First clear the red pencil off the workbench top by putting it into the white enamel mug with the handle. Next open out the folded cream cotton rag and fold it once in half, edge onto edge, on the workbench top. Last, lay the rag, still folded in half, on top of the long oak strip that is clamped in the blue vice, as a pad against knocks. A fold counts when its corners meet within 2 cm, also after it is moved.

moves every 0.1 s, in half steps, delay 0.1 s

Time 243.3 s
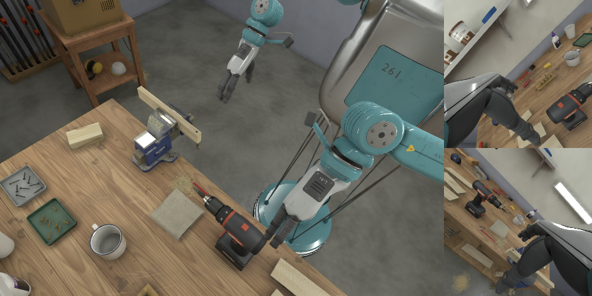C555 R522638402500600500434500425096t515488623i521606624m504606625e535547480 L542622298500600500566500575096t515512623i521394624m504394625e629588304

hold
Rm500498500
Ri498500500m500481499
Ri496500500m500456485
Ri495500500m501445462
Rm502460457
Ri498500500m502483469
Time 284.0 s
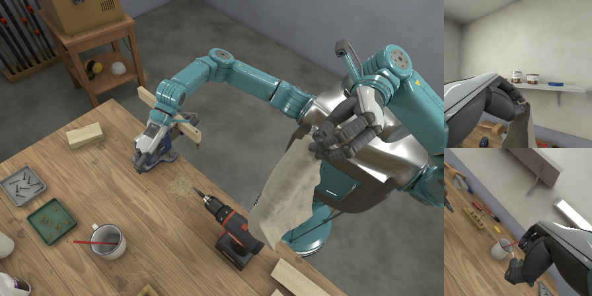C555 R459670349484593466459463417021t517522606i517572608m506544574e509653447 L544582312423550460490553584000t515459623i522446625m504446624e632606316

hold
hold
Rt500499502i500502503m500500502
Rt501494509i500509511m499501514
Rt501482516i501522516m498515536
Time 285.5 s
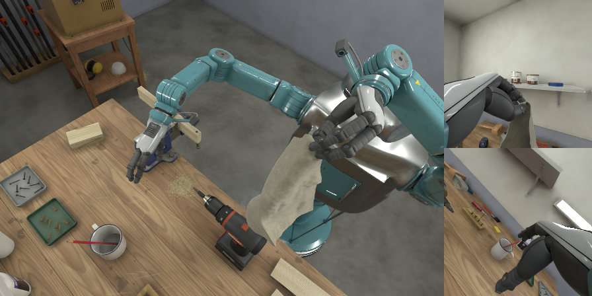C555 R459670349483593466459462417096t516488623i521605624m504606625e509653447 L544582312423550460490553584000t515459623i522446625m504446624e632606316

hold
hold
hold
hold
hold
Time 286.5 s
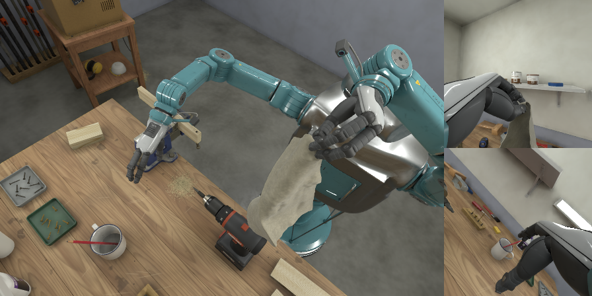C555 R459670349483593466459462417096t515488623i521606624m504606625e509653447 L544582312423550460490553584000t515459623i522446625m504446624e632606316

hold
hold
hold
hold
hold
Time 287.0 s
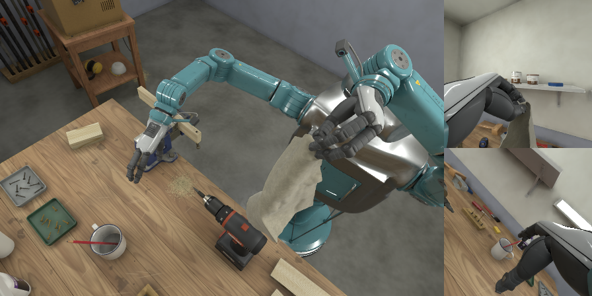C555 R459670349483593466459462417096t515488623i521606624m504606625e509653447 L544582312423550460490553584000t515459623i522446625m504446624e632606316

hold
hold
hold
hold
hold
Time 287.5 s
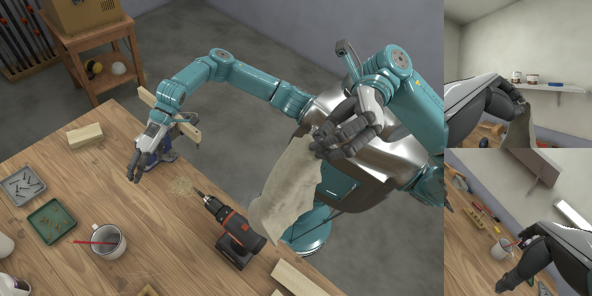C555 R459670349483593466459462417096t515488623i521606624m504606625e509653447 L544582312423550460490553584000t515459623i522446625m504446624e632606316

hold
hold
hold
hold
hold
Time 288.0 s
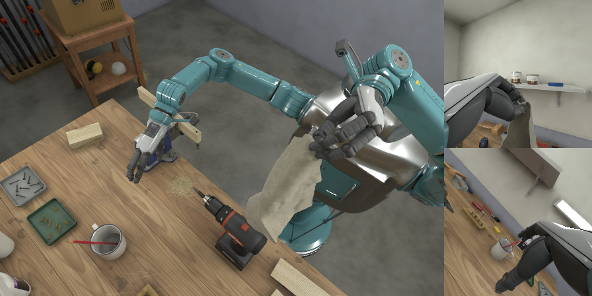C555 R459670349483593466459462417096t515488623i521606624m504606625e509653447 L544582312423550460490553584000t515459623i522446625m504446624e632606316

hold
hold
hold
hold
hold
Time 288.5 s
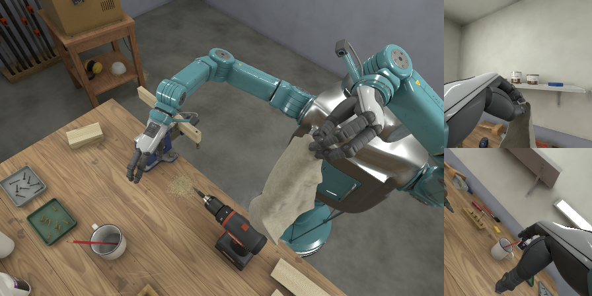C555 R459670349483593466459462417096t515488623i521606624m504606625e509653447 L544582312423550460490553584000t515459623i522446625m504446624e632606316

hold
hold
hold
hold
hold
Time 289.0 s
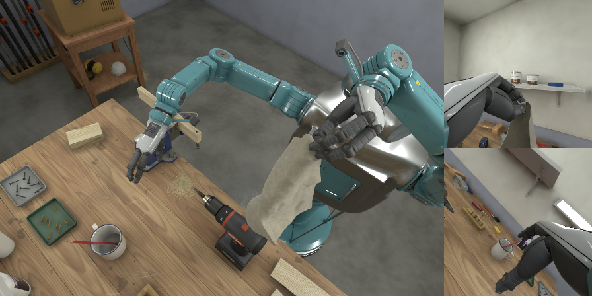C555 R459670349483593466459462417096t515488623i521606624m504606625e509653447 L544582312423550460490553584000t515459623i522446625m504446624e632606316

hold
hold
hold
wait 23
R519492492494504492500t500508502i500497501m500497500 L502504486502494503500e506496501
R542482485485510484500t500514501i500492501m500491500 L502506470502490506500e510494500
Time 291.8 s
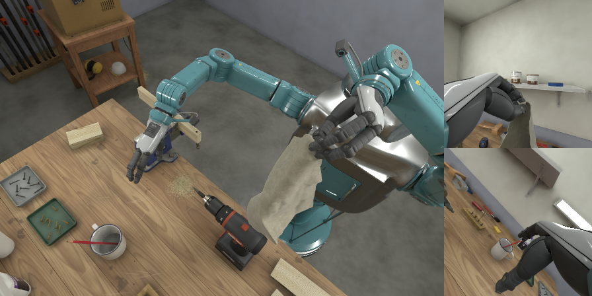C555 R459670349483593466459462417096t515488623i521606624m504606625e509653447 L544582312423550460490553584000t515459623i522446625m504446624e632606316

R560474479478514479500t500516501i500488501m500487500 L502508460503488508500e507498492
R564474475477516477500t500512500i500488500m500487500 L502510458503488508500e496508485
R566472474476516476500t500512500i500490500m500488500 L502512458505486509500e492512483
R567474476476516476500t500513500i500489500m500488500 L502512458505486509500
R567470476474514477500t500512500i500489500m500488500 L502508458505486509500
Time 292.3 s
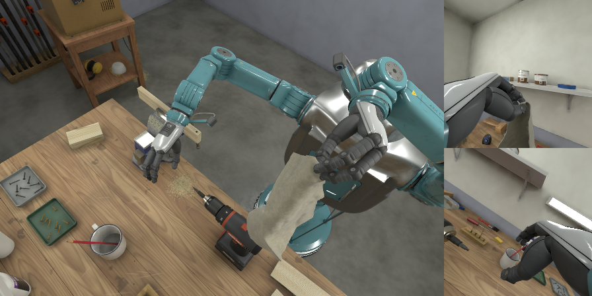C555 R474664343495587452442458430068t516507624i521590626m504590625e510653451 L544585303424546454478549584000t515459623i522446625m504446624e632606313

R567472476475514474500t500510500i500489500m500488500 L502508458503486508500
R563474474475514474500t500502500i500490500m500494500e503488500 L502510458502486509500
R563472474473512475500t500502500i500495500m500495500e502488499 L501512459503488508500
R562470475473512475500t500499500m499500500 L504510459505488509500
R560472476473512475500t500504499i500497499m500498500 L502510458505486509500
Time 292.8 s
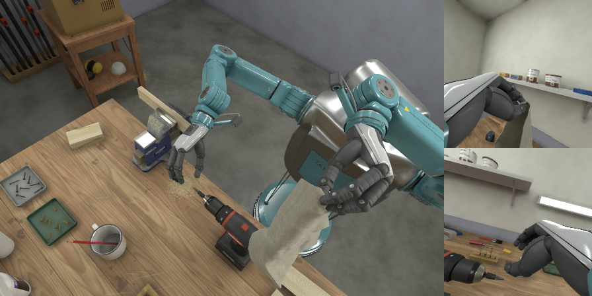C555 R492655336505574433425458448041t516519624i521574626m504575625e511652451 L545587291427542446465544582000t515459623i522446625m504445624e631609310

R559474475473512475500t500501500i500498500m500498500 L501510456503486508500
R560474473473510475500t500502500i500498500m500499500 L501510459502488509500
R563470474475510474500t500505500i500496500m500498500 L503508462502488509500
R564468475475510471500t500501500i500499500m500499500 L503508465503488508500
R568466477478510469500i500501500 L500506480
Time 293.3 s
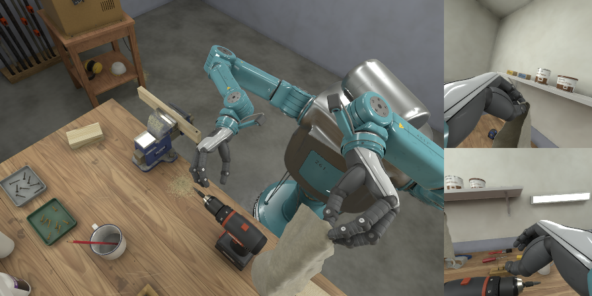C555 R508647329511554417412466466035t516522624i521571625m504573625e509649446 L546589280431538439452539579000t515459623i522446625m504445624e629612307

R571464478483510468500e499458453 L499502493
R575460480486510465500e504448449
R578458483489508466500t500499500
R579458484490508465500
R579458484492508463500
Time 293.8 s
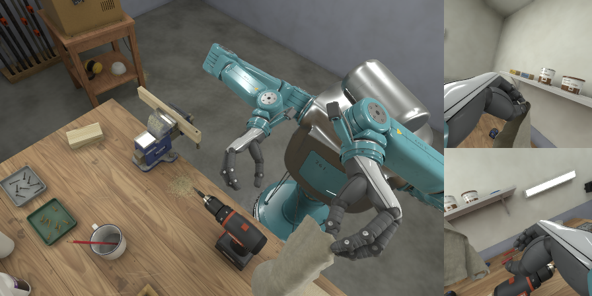C555 R527637323517537408403489478035t515522624i521572625m504572625e509639434 L546590277432538437449537578000t515459623i522446625m504445624e628612307

R572460485493506468500
R559466487492504473500e522456460
R535480493495502484500
hold
hold
